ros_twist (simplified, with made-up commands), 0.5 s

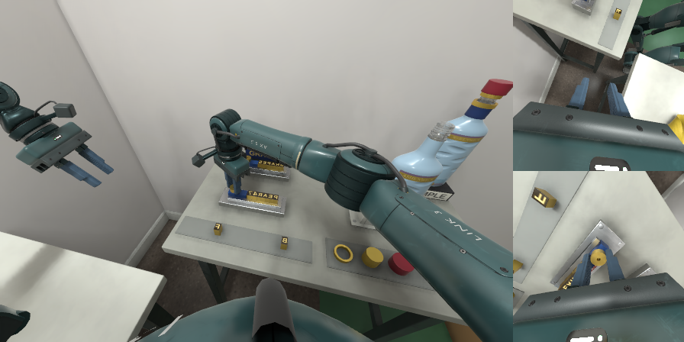R 515 102 825, 0 -1 -100, 71 71 -1, 27. L 425 406 935, 1 -50 -86, -100 0 -1, 36. Base. Camera 114 5 1239, 76 5 -65, 6 -100 0

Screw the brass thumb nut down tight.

right_twist: {linear: {x: -0.001, y: 0.001, z: -0.002}, angular: {x: -0.01, y: -0.02, z: -2.08}}
right_gripper: {position: 0.017}
left_twist: {linear: {x: 0.000, y: 0.000, z: 0.000}, angular: {x: 0.00, y: 0.00, z: 0.00}}
left_gripper: {position: 0.036}
cmd_vel: {linear: {x: 0.000, y: 0.000}, angular: {z: 0.000}}
